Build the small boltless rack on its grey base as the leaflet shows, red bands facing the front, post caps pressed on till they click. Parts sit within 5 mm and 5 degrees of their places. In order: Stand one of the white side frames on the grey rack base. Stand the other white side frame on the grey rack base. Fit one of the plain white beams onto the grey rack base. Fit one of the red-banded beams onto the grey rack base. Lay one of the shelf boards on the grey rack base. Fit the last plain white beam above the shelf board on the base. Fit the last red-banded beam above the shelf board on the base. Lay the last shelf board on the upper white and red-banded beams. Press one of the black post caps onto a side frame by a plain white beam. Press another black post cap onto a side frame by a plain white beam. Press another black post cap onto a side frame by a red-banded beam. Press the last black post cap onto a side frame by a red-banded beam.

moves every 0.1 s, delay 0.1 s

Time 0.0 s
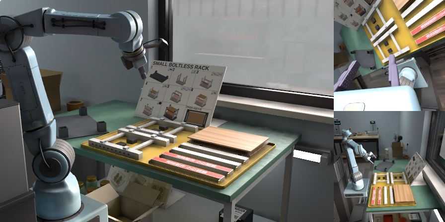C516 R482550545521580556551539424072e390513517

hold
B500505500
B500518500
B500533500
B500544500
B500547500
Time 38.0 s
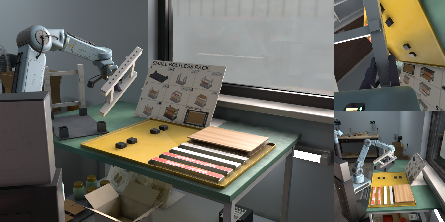C516 R451580620543569442489568573024e379524588

R491492502504513489500
R492492502504513489500
R492493502504513488500
R492493501503513488500
R492493501503513489500
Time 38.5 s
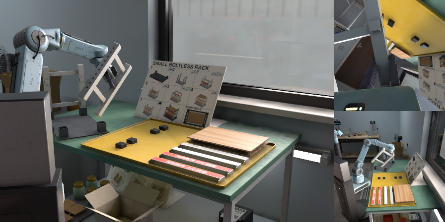C516 R446576621543566439524557579024e375525589

R492493501504513489500
R491492500504513488500
R491492501503513488500
R492493501503512488500
R492493501504513488500
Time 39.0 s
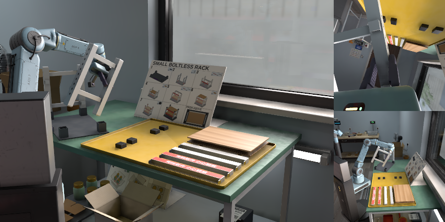C516 R441573621542563434556539573024e371527591

R491493500504513488500
R491493501503512488500
R492493500503512488500
R492494500503512488500
R492497500503511489500
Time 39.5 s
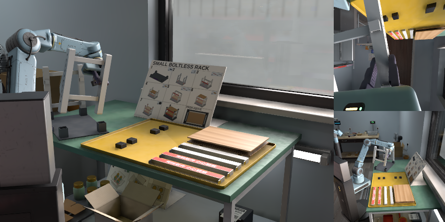C516 R437570621541559431579514559024e367528593

R493501500503510491500
R496507500501506495500
R497511500499504498500
R498511499
R499509499
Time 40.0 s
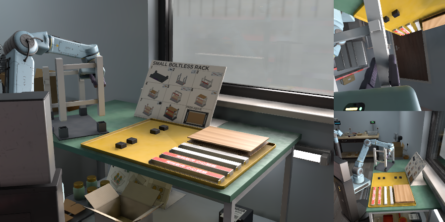C516 R434573622540557428588499548024e364531596

R500505499
hold
R499500500
R499499500499500502500
hold
R500499500
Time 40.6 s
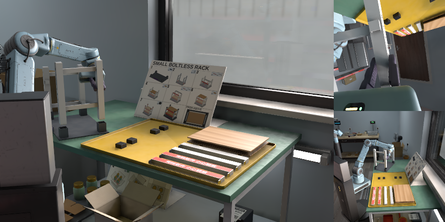C516 R434575621539557428588500548024e364531596

hold
hold
R500500500
R500502499
R499505499
R499507499498501502500
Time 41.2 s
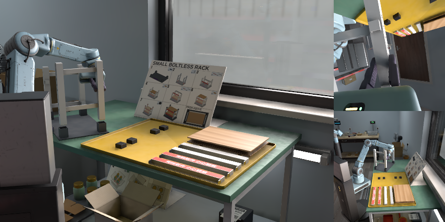C516 R434577621539557428588500548024e364531596

R499510500
R500512500
R499513499
R499515500
R499516500
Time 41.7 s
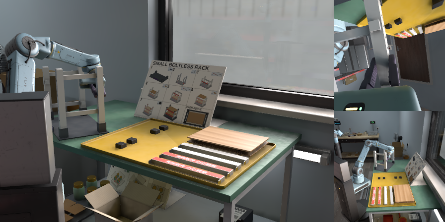C516 R434584621539557427588500547024e364533599

R499514500
R499510500
R500506500
hold
R499502500
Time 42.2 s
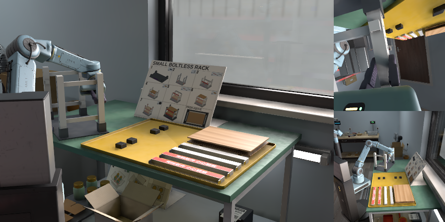C516 R434589621539557427588500547024e364534601

hold
hold
hold
R500503500500500500511
hold
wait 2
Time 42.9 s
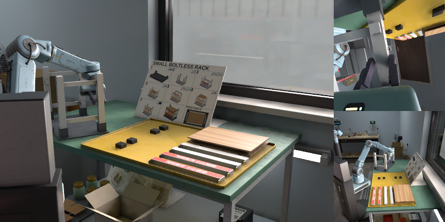C516 R434590621539556427588500547036e364534601

hold
hold
hold
R500499501
R500497503
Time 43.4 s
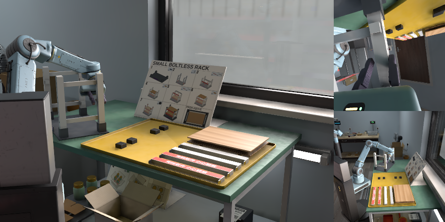C516 R434590621539557427588500547036e364534601

R499494507501500500500
R497491511
R494485515
R492479518
R493470515
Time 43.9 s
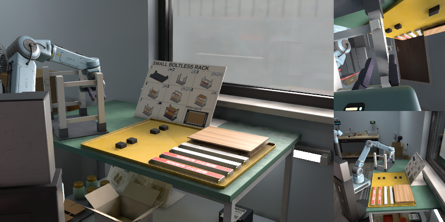C516 R433585626539557428588500547036e364535602

R496462510
R499456504500499500500
R502451500
R509454494501499501500
R517462489502499503500
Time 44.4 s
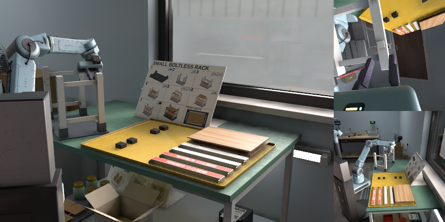C516 R431561630539558429588500548036e365534600

R528475482503498504500
R536488477505497505500
R540501474506496506500
R542510473506495506500
R541518474506496506500
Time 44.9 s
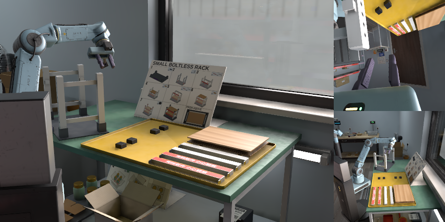C516 R447553621537566435585504552036e374528594

R541522474506496506495
R540524474506495505500
R540524474506495505500
R541525474506495505500
R541525475506495505500
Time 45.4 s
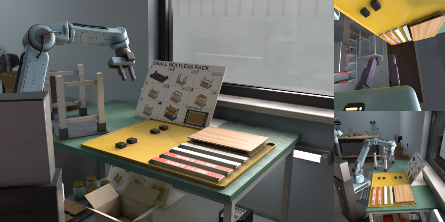C516 R472566605534577446579507560031e389523585

R539524475506495505500
R540524475506496505500
R541524474506496505500
R541525474506495504500
R541525474506495504500
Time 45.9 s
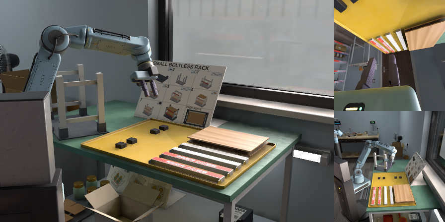C516 R491577593530585457574507567031e402525584

R541524474506495504500
R540524475506495504500
R540524475506495504500
R541525474506495504500
R540524474506495504500
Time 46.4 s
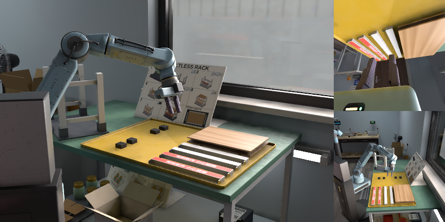C516 R516592578526592470567505574031e426532580

R540524474506495504500
R539524475506495503500
R536523477506495503500
R530520481505496502500
R521515487503498501500
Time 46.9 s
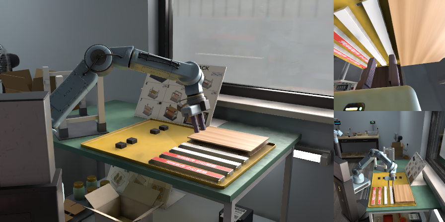C516 R537604564522596482559501580031e447543570

R511510494502499501500
R506505497
hold
R501501500
hold
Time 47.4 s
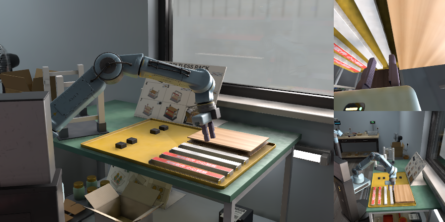C516 R542608562521597485558500581031e451546568

hold
hold
R501505500500499500500
R502510499
R503517498
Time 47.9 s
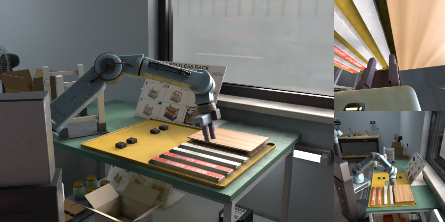C516 R542610561521597485557500582031e451547568

R504520498
R504520497
R504517497
R503512498
R502508499
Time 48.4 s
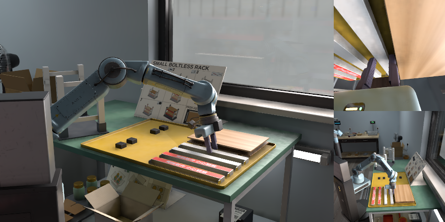C516 R544619560521597485558500582031e455551569

R500504500
R500501500
hold
R500500500500500500484
hold
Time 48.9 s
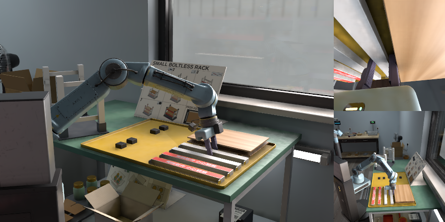C516 R545620560521597485558500582029e455551569

hold
hold
hold
hold
hold
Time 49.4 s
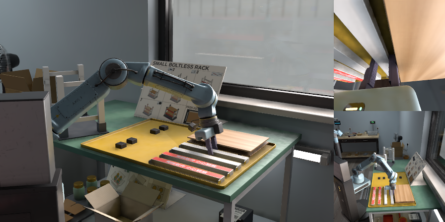C516 R545620560521597485558500582025e455551569

hold
R500496500
R500492500
R500482500
R498473502500500499500
R492466507500501496500
R485463514500502492500
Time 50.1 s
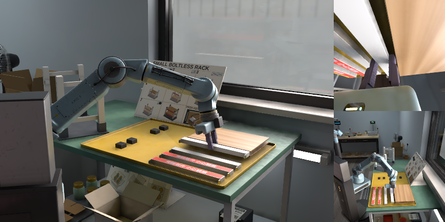C516 R544612561523596485558499582025e451547569

R477465521500503489500
R471468527500504486500
R467470530500504485500
R464470531501503485500
R465471529502503486500e448474504
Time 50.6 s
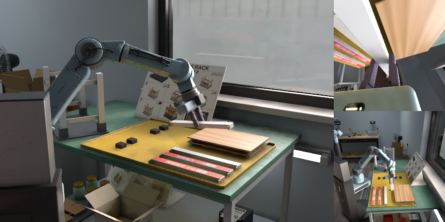C516 R529594574544588484561484578025e424530576

R467473528503503486500e452478499
R469475526503502487500
R470476524503501489500
R471477522503501490500
R473478521503501490500
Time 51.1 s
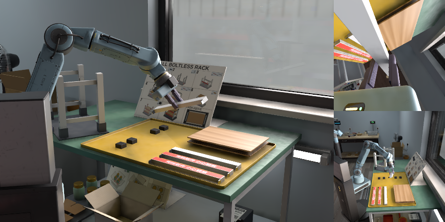C516 R511580588564576487557465574025e400520575

R474479521504501490500
R474479520504500491500
R474480519504500492500
R475481519504500492500
R475481519504500492500
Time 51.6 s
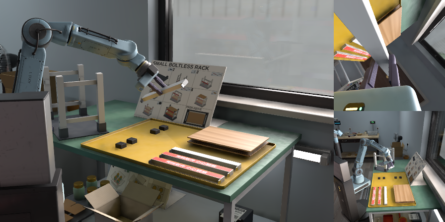C516 R497568599576565492550450570025e383517573

R474481517505500492500
R473480518505500492500
R473480519505499492500
R470478521506499492500e462507507
R466475522507499491500e456511511
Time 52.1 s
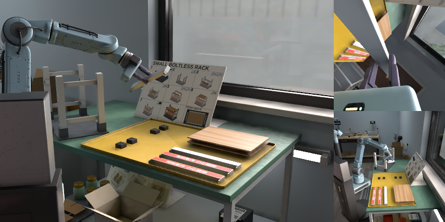C516 R482558609584554498542437565025e366518572

R461473525508498490500
R459473525510498490500
R457475525511498490500
R455478526511498491500
R454483526512497491500
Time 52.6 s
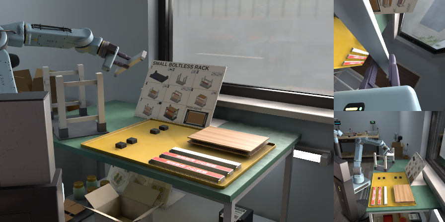C516 R460544622592537510527419553025e341526575

R454487525513497491500
R452494525514497492500
R450499525514497492500
R449503525515496492500e457536503
R449505524516496493500
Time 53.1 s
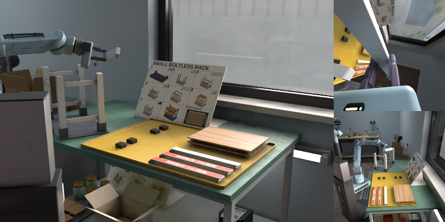C516 R433540636596518522511405530025e316543577

R451507521515496494500
R453509521515497495500
R461515517513497496500
R470523513510497497500
R483532507506499498500
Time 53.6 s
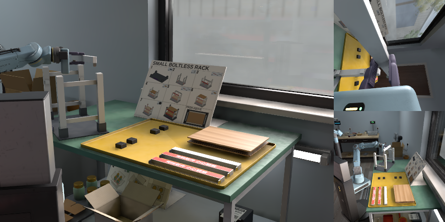C516 R408546646595502531501400504025e299566579

R493539503
R499544501
R500544499
R500545500
R500544500
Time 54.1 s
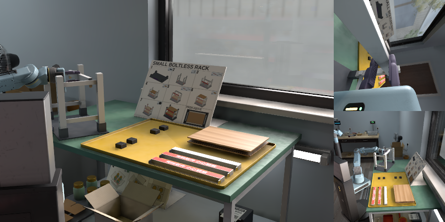C516 R405566647595500532500400500025e294581582

R501542500
R501538499
R500527500
R500517500
R500508500e498511501
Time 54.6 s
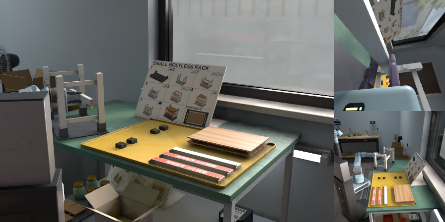C516 R405588647595500532500400500025e291598585

R500504500e499507501
hold
hold
hold
R501500502501498500500
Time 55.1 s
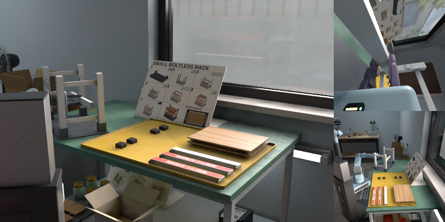C516 R405589647595500532500400500025e291599585

R503500504501497500500
R507500506500498500500
R510499507500498499500
R511499506
R511500504500499500500
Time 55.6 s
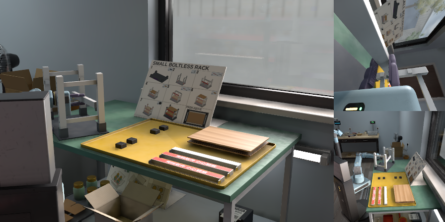C516 R409589650594499535499400500025e293597589

R508500501
R505500498500501500500
R503500498500502500500
R504500501500504500500
R506499502500505500500
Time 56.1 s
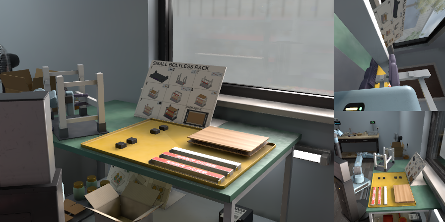C516 R412590651594500533500400500025e295597592

R506500503500506500500
R505500503500505500500
R504500503500504499500
R503501502500503499500
R501503502
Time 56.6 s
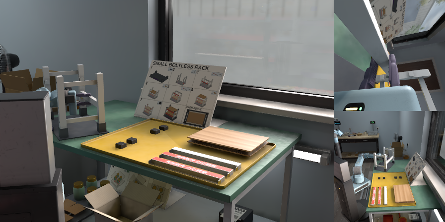C516 R415590652597499524499400500025e297602597

R500506501
R500509500
R499510500
R499509500
R500507500
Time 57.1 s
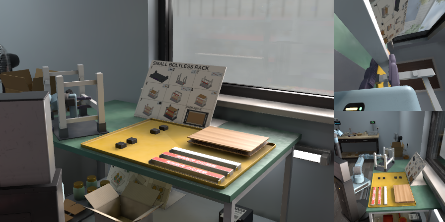C516 R415594653597499524499400499025e297606597

R500505500
R500503501
hold
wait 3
R500501500500500500510
R500501500500500500509
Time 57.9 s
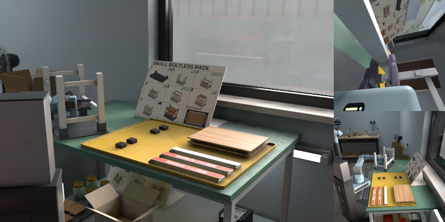C516 R415596653597499524499400499025e297607597

hold
hold
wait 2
R499501500
R497500499499500501500
R492499496
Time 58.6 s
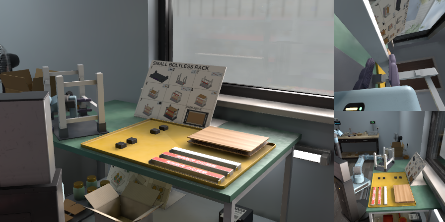C516 R414596652597499524499400500034e297607597

R488497494
R486491492
R486483492
R489470494
R494459497
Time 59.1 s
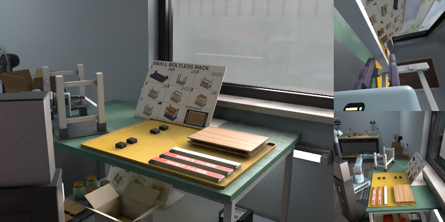C516 R408590649597500524500400500034e293605591

R498452498e504461494
R500447499e506458494
R505450495498501502500e509458495
R511454490495502503500e512453493
R519460482492502505500e517446489
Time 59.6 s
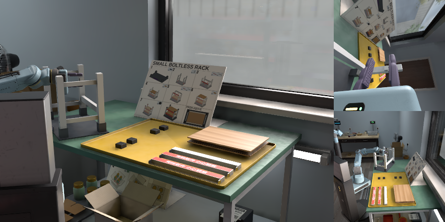C516 R409561646597503523503400504034e297579586

R526464476490502507500
R530469472488502509500
R532472470487502510500
R535477467487502510500
R535483467487502510500
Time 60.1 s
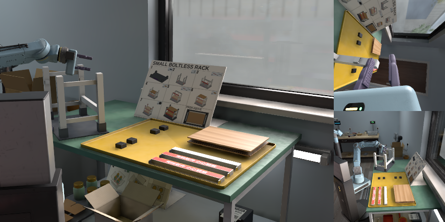C516 R426545631596524516519405526034e312547576

R537492465486501511500
R538500464486501512497
R538508463487500512500e539465480
R538513464487500511500e539469480
R538516463487499511500e540473483
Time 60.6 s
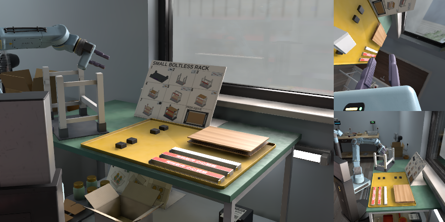C516 R447546611588547506538422549031e333527565

R537517465489499511500e540477485
R536519465490499511500
R536521465490499511500
R535524466490499511500
R533527468491498511500
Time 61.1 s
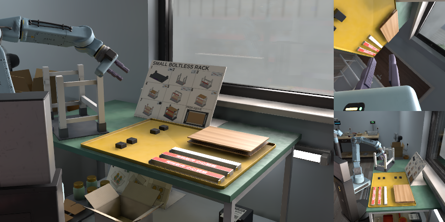C516 R467557592576565497551443564031e355516558

R534530468492498510500
R533530469492498509500e548491481
R533531468492498510500
R533530468493498510500
R532530469494498509500
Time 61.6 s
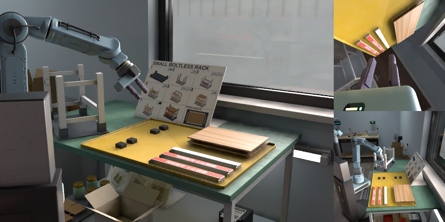C516 R485574575563577489557464574031e383511546

R532530469494498509500
R533530468494498509500e558510463
R533530470494498509500e552513471
R532530470495499509500e549516476
R533531469495499509500
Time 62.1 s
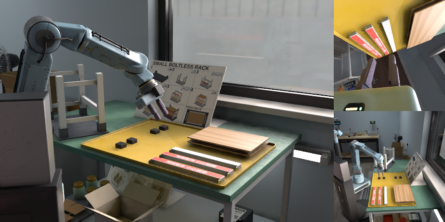C516 R502589560551584483559481579031e408515530

R533530469495498508500
R533530470496498508500e544526475
R529526472496499507500e539526477
R526523475497499506500e532525481
R518516484498499504500e522519486
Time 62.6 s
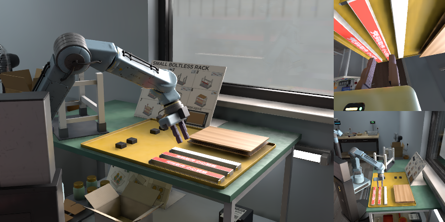C516 R521606543537590477558497582031e436531515

R510510489499500503500e514513490
R505504495e507507495
R503502498
hold
hold
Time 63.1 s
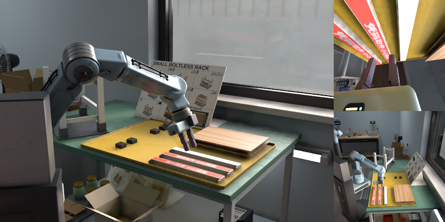C516 R524609539535591476558500582031e440535512

hold
R501504499
R502510497
R504516495499500500500
R506519494
R507519494
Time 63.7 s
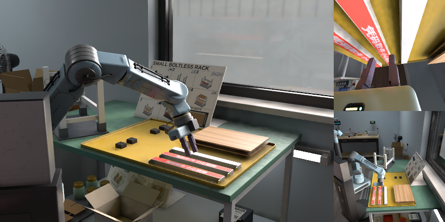C516 R526615538535590475558500582031e443537511

R506516495
R504512497
R503508498e505507494
hold
R501501499
